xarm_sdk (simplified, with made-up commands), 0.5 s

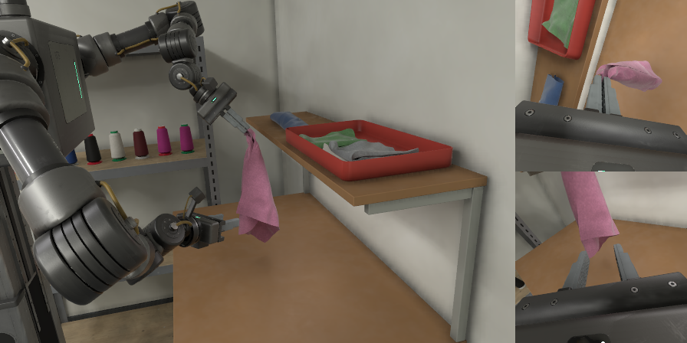R 450 -119 208, 72 65 -24, 67 -75 -2, 40. L 538 21 410, 66 -28 -70, -74 -9 -66, 2. Base. Camera 358 -959 592, 20 93 -30, 97 -23 -7
right.set_servo_cartesian([450.3, -119.5, 208.1, -175.8, -75.9, 37.7])
right.set_gripper_position(310)
left.set_servo_cartesian([538.2, 20.6, 409.7, -136.7, -15.2, -97.3])
left.set_gripper_position(16)
base.move(0.0, 0.0, 0.0)

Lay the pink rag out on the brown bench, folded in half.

right.set_servo_cartesian([456.1, -81.7, 212.3, -179.0, -77.3, 27.2])
right.set_gripper_position(286)
left.set_servo_cartesian([540.3, 20.4, 408.7, -136.8, -15.1, -88.9])
left.set_gripper_position(31)
base.move(-0.1, 0.0, 0.0)
